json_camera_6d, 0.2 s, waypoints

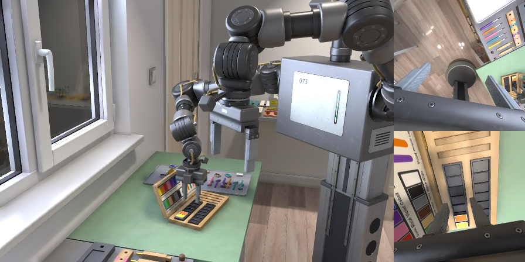R -22 260 1510, -2 96 29, 93 12 -36, 41. L 76 57 848, -2 96 29, -53 -26 81, 110. Base. Camera 756, 2 -96 -29
{"right": {"position": [-0.022, 0.260, 1.510], "rotation": [0.377, -0.261, 0.889, 0.926, 0.124, -0.356], "gripper": 0.041}, "left": {"position": [0.076, 0.057, 0.848], "rotation": [-0.848, 0.140, -0.512, -0.530, -0.255, 0.808], "gripper": 0.110}, "base": [0.000, 0.000, 0.000]}

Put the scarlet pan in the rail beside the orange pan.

{"right": {"position": [0.007, 0.245, 1.557], "rotation": [0.304, -0.269, 0.914, 0.952, 0.104, -0.287], "gripper": 0.041}, "left": {"position": [0.076, 0.056, 0.848], "rotation": [-0.848, 0.139, -0.512, -0.530, -0.255, 0.809], "gripper": 0.110}, "base": [0.000, 0.000, 0.000]}
